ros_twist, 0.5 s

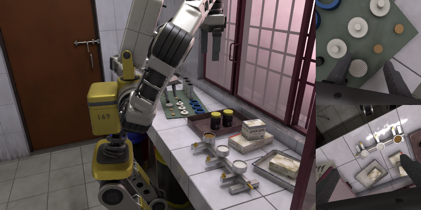R 303 -157 1324, 0 0 -100, 0 100 0, 110. L 285 510 914, 14 -21 -97, -83 -55 0, 57. Base. Camera 40 -963 1506, 10 91 -40, 99 -12 -4

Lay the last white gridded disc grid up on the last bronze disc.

right_twist: {linear: {x: 0.000, y: 0.000, z: 0.000}, angular: {x: 0.00, y: 0.00, z: 0.00}}
right_gripper: {position: 0.110}
left_twist: {linear: {x: -0.014, y: 0.062, z: -0.039}, angular: {x: 0.00, y: 0.00, z: 0.00}}
left_gripper: {position: 0.057}
cmd_vel: {linear: {x: 0.000, y: 0.000}, angular: {z: 0.000}}
